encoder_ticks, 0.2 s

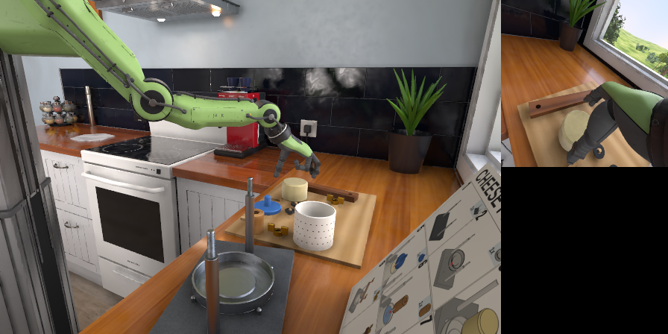R joints 34 -4 54 -49 14, 678 -94 91, 3 21 -98, 99 -16 0, 96, tips 15 -10 124, 24 104 125, 6 104 126, -10 40 66. Torso joints 940. Base. Camera 323 -895 373, 25 92 -29, 97 -26 1
2436,2002,2657,1488,2209,96,15,-10,124,24,104,125,6,104,126,-10,40,66,940,0,0,2048

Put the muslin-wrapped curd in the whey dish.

2448,2004,2579,1556,2210,96,15,-10,124,24,104,125,6,104,126,-10,41,65,940,0,0,2048
